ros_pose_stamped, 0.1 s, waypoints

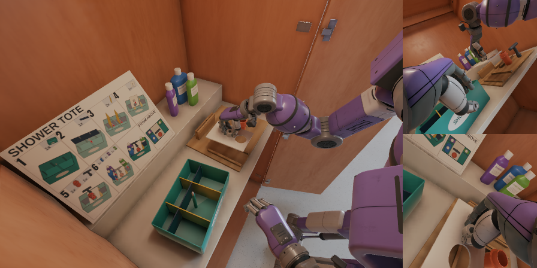R 452 -122 146, -1 0 -100, 100 -6 -1, 18, tips 15 29 124, 21 61 126, 4 64 126, -12 56 122. L 248 110 127, 48 -34 -81, -66 47 -59, 26, tips 15 -27 124, 21 -68 125, 4 -67 125, -13 -67 122. Base. Camera 257 346 697, 39 -55 -74, -86 -51 -7
right_pose: {position: {x: 0.4519, y: -0.1220, z: 0.1458}, orientation: {x: -0.727, y: -0.686, z: 0.000, w: 0.003}}
right_gripper: {position: 0.0181}
right_thumb: {thumb_x: 0.0148, thumb_y: 0.0292, thumb_z: 0.1243}
right_index: {index_x: 0.0207, index_y: 0.0609, index_z: 0.1259}
right_middle: {middle_x: 0.0038, middle_y: 0.0637, middle_z: 0.1256}
right_ring: {ring_x: -0.0125, ring_y: 0.0563, ring_z: 0.1216}
left_pose: {position: {x: 0.2477, y: 0.1104, z: 0.1270}, orientation: {x: -0.437, y: 0.845, z: -0.273, w: 0.142}}
left_gripper: {position: 0.0258}
left_thumb: {thumb_x: 0.0150, thumb_y: -0.0267, thumb_z: 0.1243}
left_index: {index_x: 0.0208, index_y: -0.0677, index_z: 0.1251}
left_middle: {middle_x: 0.0042, middle_y: -0.0673, middle_z: 0.1250}
left_ring: {ring_x: -0.0129, ring_y: -0.0675, ring_z: 0.1216}
base: {forward: 0.0000, left: 0.0000, turn_left: 0.000}

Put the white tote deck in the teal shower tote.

right_pose: {position: {x: 0.4525, y: -0.0878, z: 0.1541}, orientation: {x: -0.725, y: -0.689, z: -0.003, w: 0.003}}
right_gripper: {position: 0.0046}
right_thumb: {thumb_x: 0.0168, thumb_y: 0.0451, thumb_z: 0.1200}
right_index: {index_x: 0.0201, index_y: 0.0503, index_z: 0.1224}
right_middle: {middle_x: 0.0042, middle_y: 0.0579, middle_z: 0.1236}
right_ring: {ring_x: -0.0125, ring_y: 0.0569, ring_z: 0.1216}
left_pose: {position: {x: 0.2487, y: 0.1106, z: 0.1273}, orientation: {x: -0.435, y: 0.847, z: -0.273, w: 0.141}}
left_gripper: {position: 0.0255}
left_thumb: {thumb_x: 0.0151, thumb_y: -0.0264, thumb_z: 0.1244}
left_middle: {middle_x: 0.0042, middle_y: -0.0676, middle_z: 0.1250}
base: {forward: 0.0002, left: 0.0003, turn_left: 0.000}
